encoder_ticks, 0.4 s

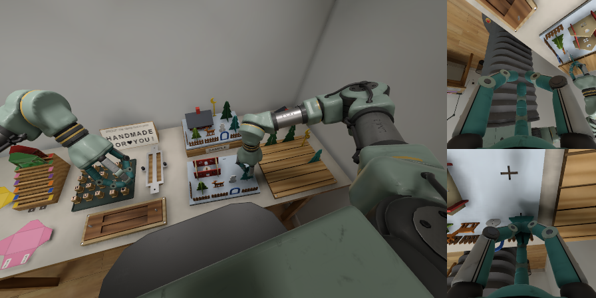R joints 80 48 -109 114 -129 84 -4, 399 -245 64, -7 -2 -100, -66 -75 6, 0, tips 0 -7 146, 6 2 145, -8 5 146. L joints 77 45 -75 102 -102 113 -2, 398 158 244, -43 -36 -83, 86 -44 -25, 14, tips 0 15 147, 13 -7 146, -13 -7 147. Torso joints 457. Base. Head -20 52. Camera 97 -26 671, 58 -21 -79, -34 -94 0
2957,2600,802,3346,580,3003,2004,0,0,-7,146,6,2,145,-8,5,146,2922,2560,1193,3211,892,3338,2027,14,0,15,147,13,-7,146,-13,-7,147,457,0,0,2048,1820,2639

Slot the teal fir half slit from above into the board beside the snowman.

2949,2604,799,3371,546,2998,2037,24,0,14,132,-19,-11,125,20,-12,123,2922,2560,1192,3211,892,3338,2027,14,0,16,146,14,-8,147,-13,-7,147,457,0,0,2048,1821,2639
